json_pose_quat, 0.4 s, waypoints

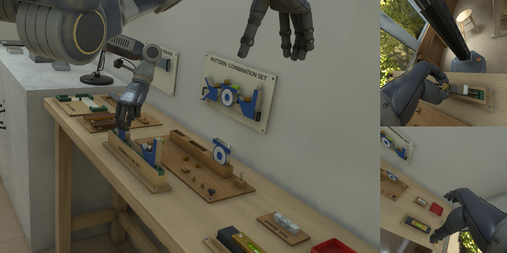R 411 -320 442, 0 0 -100, 100 0 0, 96, tips 15 -12 123, 21 106 124, 4 106 125, -13 107 122, -28 104 102. L 413 224 101, 0 0 -100, 80 60 0, 15, tips 14 -32 124, 24 -62 125, 7 -62 125, -10 -42 56, -22 -42 51. Base. Camera -96 -798 534, 56 75 -34, 82 -56 12
{"right": {"position": [0.411, -0.320, 0.442], "rotation": [0.001, -0.707, -0.707, 0.001], "gripper": 0.096, "thumb": [0.015, -0.012, 0.123], "index": [0.021, 0.106, 0.124], "middle": [0.004, 0.106, 0.125], "ring": [-0.013, 0.107, 0.122], "little": [-0.028, 0.104, 0.102]}, "left": {"position": [0.413, 0.224, 0.101], "rotation": [0.001, -0.449, -0.894, -0.001], "gripper": 0.015, "thumb": [0.014, -0.032, 0.124], "index": [0.024, -0.062, 0.125], "middle": [0.007, -0.062, 0.125], "ring": [-0.010, -0.042, 0.056], "little": [-0.022, -0.042, 0.051]}, "base": [0.000, 0.000, 0.000]}

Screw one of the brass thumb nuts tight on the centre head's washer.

{"right": {"rotation": [0.000, -0.707, -0.707, 0.002]}, "left": {"position": [0.411, 0.225, 0.101], "rotation": [0.000, 0.000, -1.000, -0.002], "thumb": [0.014, -0.033, 0.124], "ring": [-0.011, -0.042, 0.056], "little": [-0.021, -0.041, 0.051]}}
